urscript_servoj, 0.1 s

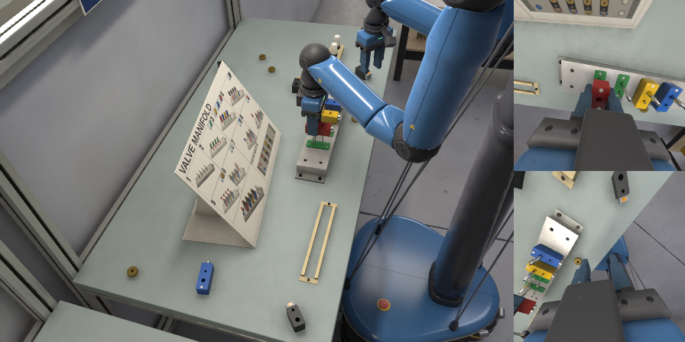R joints 8 -26 136 0 -109 36, 263 -241 140, 0 0 -100, -69 -72 0, 38. L joints -33 -1 108 0 -107 33, 372 29 105, 0 0 -100, 2 -100 0, 28. Torso joints 831. Base. Camera 147 945 953, 28 -62 -73, -94 -33 -9
servoj([0.1391, -0.4580, 2.3662, 0.0006, -1.9063, 0.6228]) # right
rq_move(153) # right
servoj([-0.5689, -0.0146, 1.8803, -0.0001, -1.8654, 0.5841]) # left
rq_move(180) # left
set_torso([0.831])
set_base([0.000, 0.000, 0.0000])

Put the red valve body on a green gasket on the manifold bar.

servoj([-0.5684, -0.0213, 1.8381, 0.0001, -1.8169, 0.5837]) # left
rq_move(255) # left
set_base([0.000, 0.000, -0.0005])
